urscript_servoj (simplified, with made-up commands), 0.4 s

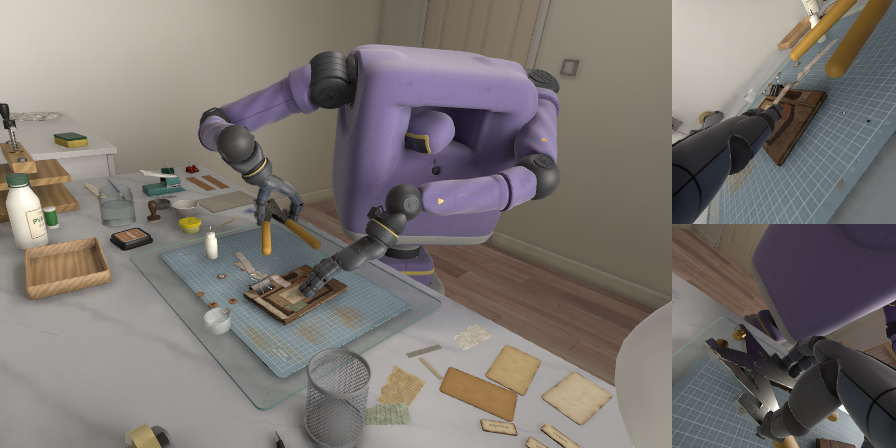R joints -30 58 32 131 100 -98 -89, 230 -372 76, 0 -1 -100, -40 92 0, 63, tips 17 1 106, 26 79 107, 7 79 107. L joints 71 -15 -94 69 48 -48 25, 417 -234 6, 1 -1 -100, -39 92 -2, 25, tips 51 -88 63, 26 -129 85, 7 -129 85. Torso joints 267. Camera 1086 -365 433, -91 14 -39, 12 99 7
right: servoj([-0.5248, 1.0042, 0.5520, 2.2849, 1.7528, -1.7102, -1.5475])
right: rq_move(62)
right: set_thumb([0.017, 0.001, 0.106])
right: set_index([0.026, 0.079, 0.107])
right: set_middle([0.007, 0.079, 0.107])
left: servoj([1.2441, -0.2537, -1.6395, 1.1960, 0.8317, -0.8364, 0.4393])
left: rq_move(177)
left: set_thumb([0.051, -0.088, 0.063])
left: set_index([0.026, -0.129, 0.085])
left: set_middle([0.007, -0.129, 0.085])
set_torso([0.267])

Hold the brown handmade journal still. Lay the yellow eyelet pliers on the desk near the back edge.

right: servoj([-0.5443, 0.9626, 0.7124, 2.2687, 1.8072, -1.6896, -1.3590])
right: rq_move(108)
right: set_thumb([0.021, 0.035, 0.102])
right: set_index([0.026, 0.054, 0.102])
right: set_middle([0.007, 0.066, 0.106])
left: servoj([1.2458, -0.2622, -1.6443, 1.1799, 0.8485, -0.8517, 0.4278])
left: rq_move(223)
left: set_index([0.026, -0.125, 0.090])
left: set_middle([0.007, -0.126, 0.090])
